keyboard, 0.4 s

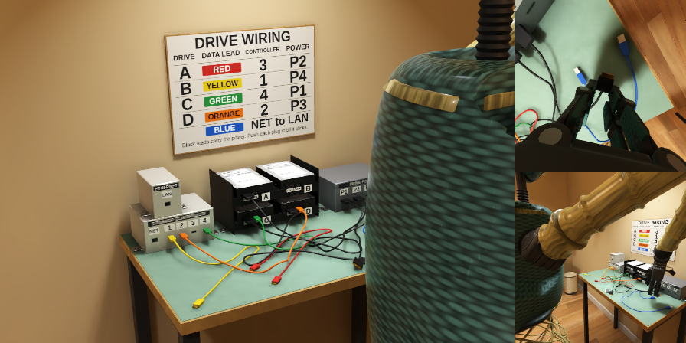R 353 545 1466, -5 99 -9, 86 0 -51, 23. Base. Camera 619, -1 30 95, 100 3 0

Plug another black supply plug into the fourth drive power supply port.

> f3 w56 q31 x9
